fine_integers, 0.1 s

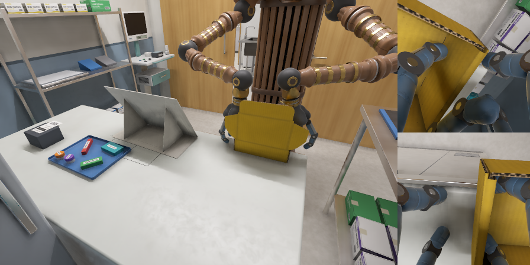R 652 -83 25, 0 -5 -100, 67 74 -3, 80, tips 0 -43 179, 56 -5 181, -8 56 181, -43 0 179. L 636 173 50, -1 25 -97, -97 24 8, 0, tips 0 45 179, 50 8 189, 0 26 113, -45 1 177. Base. Camera 1441 141 549, -76 -40 -52, -45 89 -4
65194,-8300,2517,11138,29136,-696,7965,0,-4307,17879,5582,-518,18084,-848,5618,18086,-4305,28,17869,63591,17328,5017,-18309,23512,3145,0,0,4513,17913,5015,766,18873,-2,2558,11335,-4488,150,17743,0,0,0

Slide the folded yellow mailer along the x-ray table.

64744,-9086,-41,11009,28876,-1592,6230,0,-4287,17874,4298,-362,17942,-415,3988,17795,-4294,26,17874,63669,18120,4975,-18258,23501,3272,11,0,4546,17914,3668,1228,18579,3,2544,11339,-4448,148,17786,-4,-6,1
